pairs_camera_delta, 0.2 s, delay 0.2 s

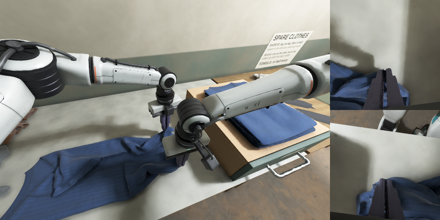R 59 200 420, 0 73 68, -96 19 -21, 3. L 1 84 542, 0 73 68, 88 -32 34, 7. Base. Head 0 43. Camera 1290, 0 -73 -68

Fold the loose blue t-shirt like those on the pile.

R: position x=+20 y=-14 z=-18 rotation rx=-0.1 ry=+0.0 rz=-0.1 grip=-3 | L: position x=+18 y=-25 z=-5 rotation rx=+0.0 ry=+3.5 rz=+3.2 grip=+1 | base forward=+0 left=+0 turn_left=+0.0 | head pan=-0.1 tilt=+0.0
